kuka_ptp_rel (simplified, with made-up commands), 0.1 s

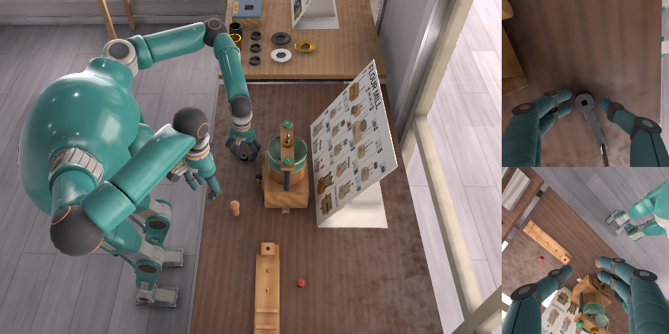R joints 152 89 -103 116 -56 95 99, 383 -253 340, 0 1 -100, -73 69 0, 36, tips 0 -27 145, 12 26 146, -12 26 146. L joints 97 55 -87 109 -96 73 -121, 448 125 20, -1 0 -100, -96 28 1, 40, tips 0 29 145, 12 -28 147, -12 -28 146. Torso joints 429. Base. Camera 549 -874 1221, -5 62 -79, 100 3 -3

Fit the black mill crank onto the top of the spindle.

L: PTP_REL {A1 -0.04, A2 -0.04, A3 -0.03, A4 -0.08, A5 -0.04, A6 -0.04, A7 -0.03}
